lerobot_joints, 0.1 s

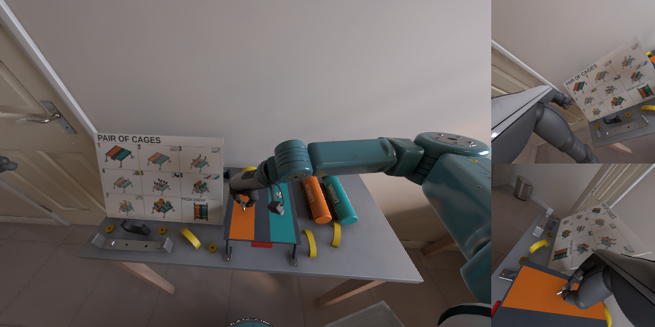R joints 86 48 -88 127 57 -58 38, 434 -90 912, 0 1 -100, 68 74 0, 5, tips 15 33 124, 15 62 125, 6 45 62. L joints 88 68 -31 133 87 -110 56, 389 299 1151, 0 0 -100, -100 0 0, 96, tips 15 12 123, 21 -106 124, 4 -106 125. Torso joints 269. Base. Head -15 43. Camera 163 -22 1329, 71 -19 -68, -26 -96 0
{"right_j1.pos": 86.0, "right_j2.pos": 48.1, "right_j3.pos": -88.0, "right_j4.pos": 126.9, "right_j5.pos": 57.0, "right_j6.pos": -57.8, "right_j7.pos": 37.7, "right_grip.pos": 6, "right_thumb_x.pos": 15.3, "right_thumb_y.pos": 33.1, "right_thumb_z.pos": 123.7, "right_index_x.pos": 15.4, "right_index_y.pos": 61.8, "right_index_z.pos": 124.9, "right_middle_x.pos": 6.4, "right_middle_y.pos": 45.3, "right_middle_z.pos": 62.3, "left_j1.pos": 87.8, "left_j2.pos": 68.1, "left_j3.pos": -30.7, "left_j4.pos": 133.1, "left_j5.pos": 86.8, "left_j6.pos": -110.3, "left_j7.pos": 55.8, "left_grip.pos": 100, "left_thumb_x.pos": 15.2, "left_thumb_y.pos": 12.0, "left_thumb_z.pos": 123.1, "left_index_x.pos": 21.2, "left_index_y.pos": -105.7, "left_index_z.pos": 124.2, "left_middle_x.pos": 4.1, "left_middle_y.pos": -106.2, "left_middle_z.pos": 125.3, "t1.pos": 268.9, "forward.pos": 0.0, "left.pos": 0.0, "turn_left.pos": 0.0, "pan.pos": -15.4, "tilt.pos": 42.9}

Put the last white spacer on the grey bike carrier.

{"right_j1.pos": 85.7, "right_j2.pos": 48.2, "right_j3.pos": -88.1, "right_j4.pos": 126.9, "right_j5.pos": 56.7, "right_j6.pos": -57.5, "right_j7.pos": 37.7, "right_grip.pos": 0, "right_thumb_x.pos": 15.8, "right_thumb_y.pos": 42.2, "right_thumb_z.pos": 121.3, "right_index_x.pos": 16.8, "right_index_y.pos": 52.0, "right_index_z.pos": 121.9, "right_middle_x.pos": 6.3, "right_middle_y.pos": 44.7, "right_middle_z.pos": 63.2, "left_j1.pos": 87.8, "left_j2.pos": 68.1, "left_j3.pos": -30.7, "left_j4.pos": 133.1, "left_j5.pos": 86.8, "left_j6.pos": -110.3, "left_j7.pos": 55.7, "left_grip.pos": 100, "left_thumb_x.pos": 15.2, "left_thumb_y.pos": 12.0, "left_thumb_z.pos": 123.1, "left_index_x.pos": 21.2, "left_index_y.pos": -105.7, "left_index_z.pos": 124.2, "left_middle_x.pos": 4.1, "left_middle_y.pos": -106.2, "left_middle_z.pos": 125.3, "t1.pos": 268.9, "forward.pos": 0.0, "left.pos": 0.0, "turn_left.pos": 0.0, "pan.pos": -15.3, "tilt.pos": 42.9}
